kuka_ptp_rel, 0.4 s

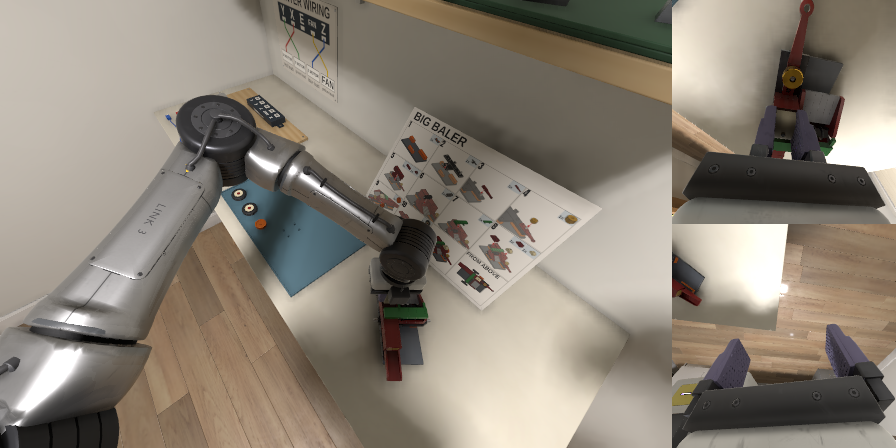R joints 143 72 -114 133 120 -99 60, 317 -317 317, 0 0 -100, 0 -100 0, 94. L joints 100 24 -112 111 93 -70 118, 448 57 82, -1 0 -100, 55 -83 -1, 21. Torso joints 418. Base. Head 34 54. Camera 221 41 598, 49 33 -81, 55 -83 0

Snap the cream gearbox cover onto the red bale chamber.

R: PTP_REL {A1 -0.06, A2 0.02, A3 -0.05, A4 0.05, A5 -0.09, A6 0.08, A7 0.01}
L: PTP_REL {A1 0.38, A2 0.17, A3 0.37, A4 0.17, A5 0.45, A6 -0.40, A7 -0.09}
L: GRIP(0.3)
